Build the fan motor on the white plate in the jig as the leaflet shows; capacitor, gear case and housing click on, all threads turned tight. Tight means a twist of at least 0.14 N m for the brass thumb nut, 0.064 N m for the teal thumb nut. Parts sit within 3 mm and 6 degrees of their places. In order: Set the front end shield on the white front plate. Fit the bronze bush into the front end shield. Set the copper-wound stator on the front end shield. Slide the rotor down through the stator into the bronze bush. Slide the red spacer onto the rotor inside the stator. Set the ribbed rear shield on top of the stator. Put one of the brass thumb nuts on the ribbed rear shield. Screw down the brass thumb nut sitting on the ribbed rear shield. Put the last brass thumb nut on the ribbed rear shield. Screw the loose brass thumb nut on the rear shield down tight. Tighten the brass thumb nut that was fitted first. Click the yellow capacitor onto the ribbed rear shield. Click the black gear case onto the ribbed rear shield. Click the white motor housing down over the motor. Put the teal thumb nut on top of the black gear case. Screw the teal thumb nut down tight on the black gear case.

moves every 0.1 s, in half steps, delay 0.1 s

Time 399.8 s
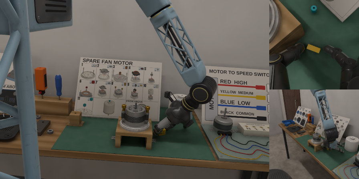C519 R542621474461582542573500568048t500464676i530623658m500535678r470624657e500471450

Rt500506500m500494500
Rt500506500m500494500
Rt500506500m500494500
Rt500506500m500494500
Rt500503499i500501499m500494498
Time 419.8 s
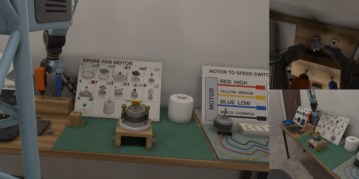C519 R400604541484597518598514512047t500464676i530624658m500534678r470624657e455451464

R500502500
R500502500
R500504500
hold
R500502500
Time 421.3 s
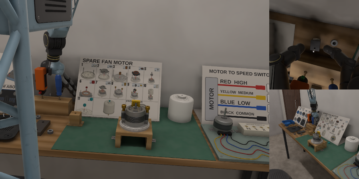C519 R400606541484597518598514512047t500464676i530624658m500534678r470624657e455453464

R500502500
R500504500
hold
R500502500
hold
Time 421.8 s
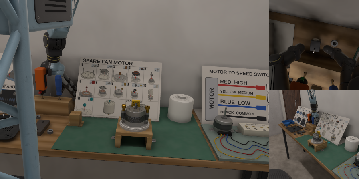C519 R400607541484597518598514512047t500464676i530624658m500534678r470624657e454454464

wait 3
R502502499
R502504499
R500506500
R500504500
R499504498
R500504500
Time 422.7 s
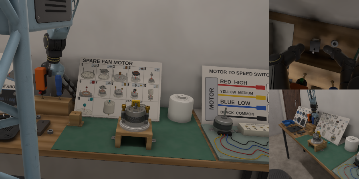C519 R400608541484597518598514512047t500464676i530624658m500534678r470624657e454455464

R500506500
hold
R500504497
R500504497
R500506500
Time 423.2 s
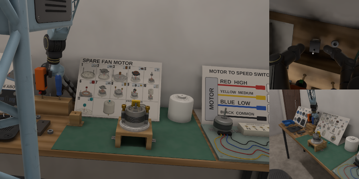C519 R400610541484597518598514512047t500464676i530624658m500534678r470624657e454456465

R500506500
hold
R500504500
R500504500
R500506500
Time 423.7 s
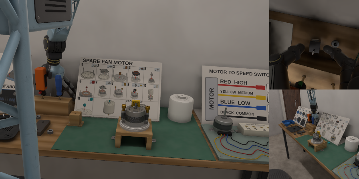C519 R400611541484597518598514512047t500464676i530624658m500534678r470624657e453457465

R500504500
R500504500
R500504500
R500504500
R500504500
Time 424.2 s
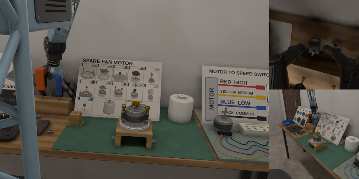C519 R400612541484597518598514512047t500464676i530624658m500534678r470624657e453458465

R500504500e507508500
R500504500
R503504500
R500504500
R499506498
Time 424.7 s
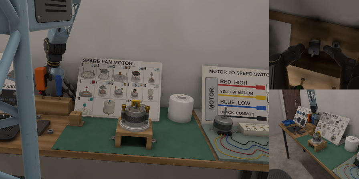C519 R400613541484597518598514512047t500464676i530624658m500534678r470624657e454460465

R499506498
R502506499
hold
R500504500
R500504500
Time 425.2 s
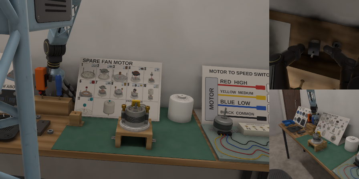C519 R400615541484597518598514512047t500464676i530624658m500534678r470624657e454461465

R500506500
R500504500
R500504500
R500504500
R500504500
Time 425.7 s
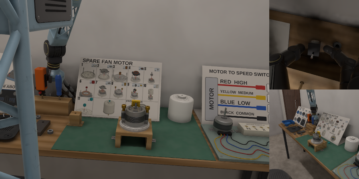C519 R400616541484597518598514512047t500464676i530624658m500534678r470624657e453462465

R500504500
R500504500
R500504500
R500504500
hold
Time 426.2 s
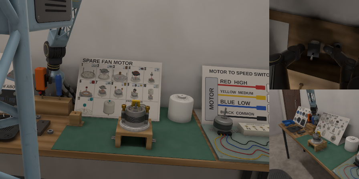C519 R400617541484597518598514512047t500464676i530624658m500534678r470624657e453463465

R502500499
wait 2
Rt500502500m500497500
Rt500505500m500495500
Rm500495500
Rt500505500m500495500
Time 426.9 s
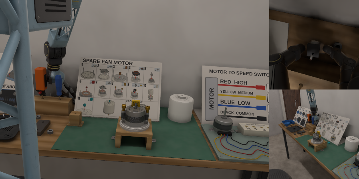C519 R400618541484597518598514512041t500466676i530624658m500531678r470624657e453463465

Rt500504500m500495500
Rt500504500m500495500
Rt500504500m500495500
Rt500504500m500495500
Rt500502499i500501499m500495498
